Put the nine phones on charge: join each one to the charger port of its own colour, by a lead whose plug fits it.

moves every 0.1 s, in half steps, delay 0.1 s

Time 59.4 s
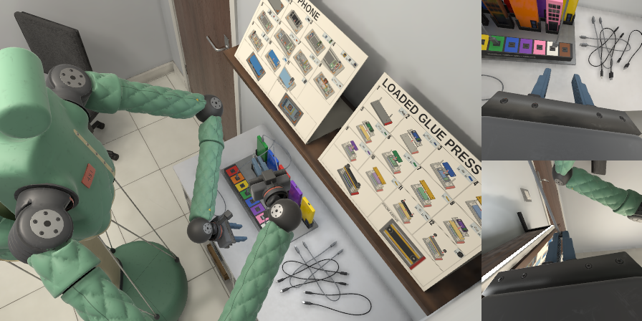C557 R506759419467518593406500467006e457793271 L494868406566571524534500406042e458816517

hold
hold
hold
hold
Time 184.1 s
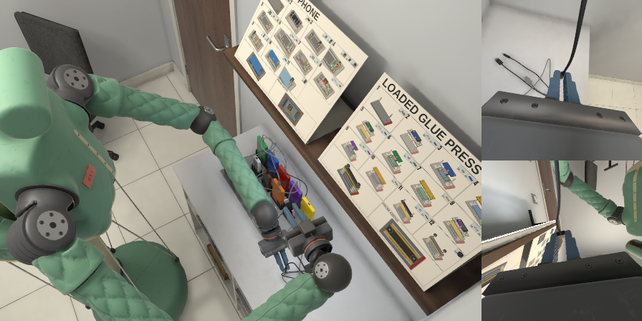C557 R527751376465529589408509461015e456815288 L531857369532570436411500455008e450826515

R479604571468504445500 L481428617501488503500e480470593
R481606566464500442500 L480432621501486503500e473470593
R484602560464494443500 L482438620501484503500e468470589
R483600556462490443500 L483442622501482503500e462470588
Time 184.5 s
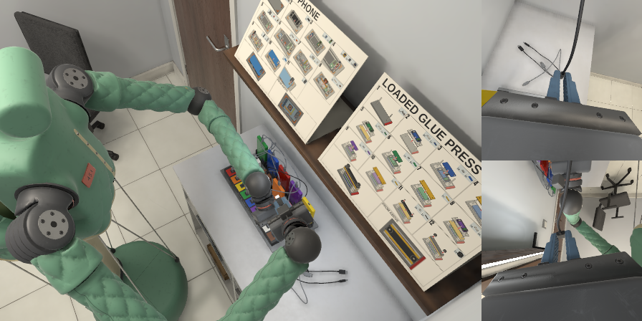C557 R522773390485558580416535459015e452819287 L527842393537571440415499448008e445820535

R485602552462486443500 L484446627501480503500e458468589
R485604550461482445500 L484448631501478503500
R486602548462478447500 L482454630501476503500
R485602546462476449500 L482458630502474501500
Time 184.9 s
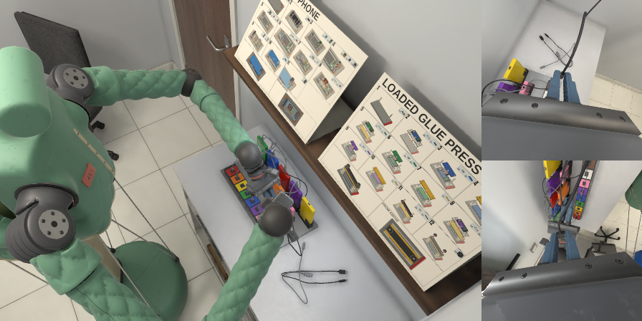C557 R520795401506579561439551440015e449820286 L524831418543572446423499436008e435814554

R484606543462474449500 L484462633502474501500
R485608539463472452500 L482468632500472500500
R485610535465470457500 L481476634500470500500e426460577
R484614530466466459500 L478486637501470498500
